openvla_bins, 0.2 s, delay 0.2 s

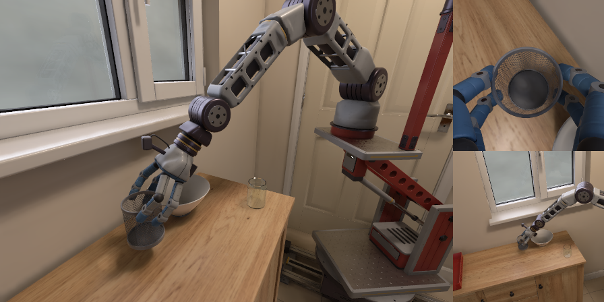R -179 122 451, -56 83 -7, -55 -30 78, 71, tips 18 -46 147, 18 41 146, -18 40 146, -18 -43 147. Camera 1213, 1 -94 -35

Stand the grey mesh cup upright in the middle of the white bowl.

135 107 151 128 134 130 113 128 128 128 128 128 128 128 128 128 128 128 128
